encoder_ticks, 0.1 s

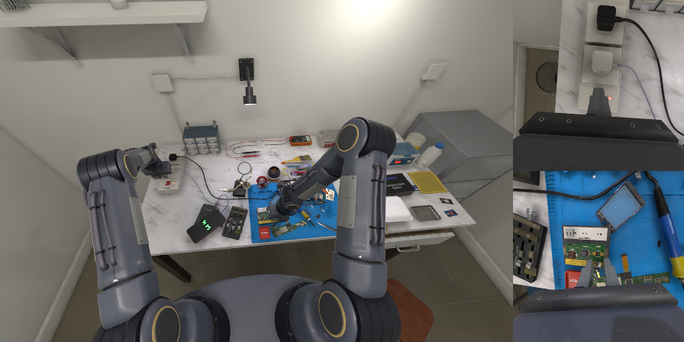R joints 2 56 0 114 -85 11 74, 431 -133 36, 15 16 -98, 13 -98 -14, 20. L joints 9 65 -19 56 3 34 -20, 683 374 88, 34 4 -94, 0 -100 -4, 0. Torso joints 567. Base. Head -6 50. Camera 51 -7 827, 64 -7 -77, -10 -99 0
2066,2685,2052,3344,1081,2172,2892,20,2155,2790,1831,2690,2081,2433,1825,0,567,0,0,2048,1980,2617

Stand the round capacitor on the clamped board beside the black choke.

2059,2689,2046,3343,1073,2171,2901,20,2155,2790,1831,2691,2081,2433,1825,0,567,0,0,2048,1979,2615
